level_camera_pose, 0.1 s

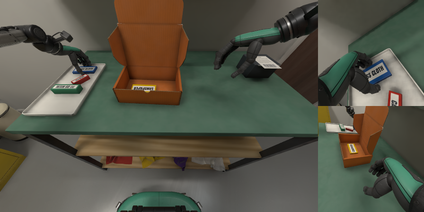R 228 198 327, -30 93 -20, -70 -7 71, 45, tips 15 17 124, 21 77 125, 4 76 125, -12 77 122, -28 80 109. L -397 307 523, 12 99 3, 2 3 -100, 69, tips 15 -5 124, 21 -88 125, 4 -89 125, -13 -89 122, -28 -91 109. Base. Head 0 33. Camera 1147, 0 77 64, 100 0 0
R557549332470593480430493571045t500500500i500500500m500500500r500500500l500500500 L401577381512599503502503400069t500500500i500500500m500500500r500500500l500500500 B500500500 E500500

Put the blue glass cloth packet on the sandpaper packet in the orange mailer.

Ri501500500m500501500 L401578381512599503502503400069
